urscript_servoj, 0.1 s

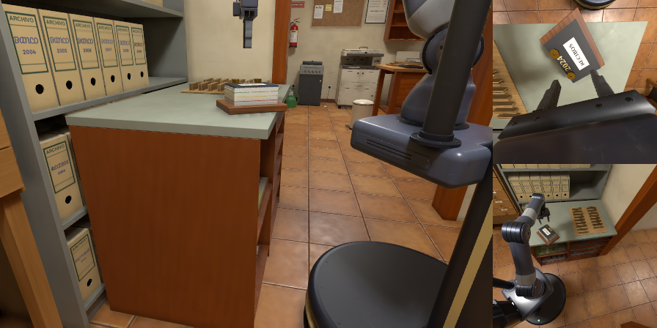R joints -41 38 59 0 83 149, 462 350 982, 0 1 -100, -95 31 0, 60. Torso joints 415. Base. Camera -420 722 968, 85 -36 -38, -39 -92 1
servoj([-0.7137, 0.6601, 1.0316, 0.0030, 1.4404, 2.6046])
rq_move(115)
set_torso([0.415])
set_base([0.000, 0.000, 0.0000])

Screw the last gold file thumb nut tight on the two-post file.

servoj([-0.7151, 0.6075, 1.0523, 0.0027, 1.4772, 2.6056])
